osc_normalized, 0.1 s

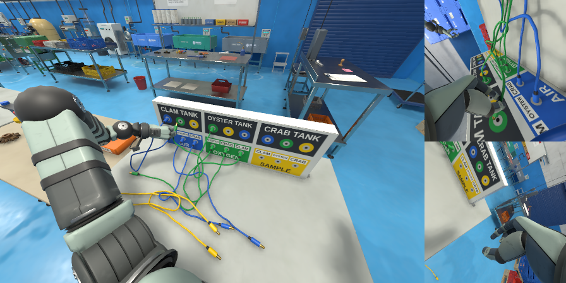R 476 -271 1078, 8 -19 -98, 91 42 -1, 11, tips 13 22 104, 13 56 105, 5 36 62, -8 34 55. L 443 492 962, 86 15 -49, -21 97 -8, 0, tips 12 -31 105, 14 -45 106, 6 -37 53, -9 -36 47. Base. Head 35 41. Camera 122 49 1369, 61 43 -66, 57 -82 0

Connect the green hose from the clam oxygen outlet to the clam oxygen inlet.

[0.000, 0.000, 0.000, 0.000, 0.000, 0.000, 0.72, 0.000, 0.000, 0.000, 0.000, 0.000, 0.000, 0.000, 0.000, 0.000, 0.000, 0.000, 0.000, 0.014, 0.000, 0.001, 0.000, 0.000, 0.000, 1.00, 0.000, 0.000, 0.000, 0.000, 0.000, 0.000, 0.000, 0.000, 0.000, 0.000, 0.000, 0.000, 0.000, 0.000, 0.000, 0.000, 0.000]
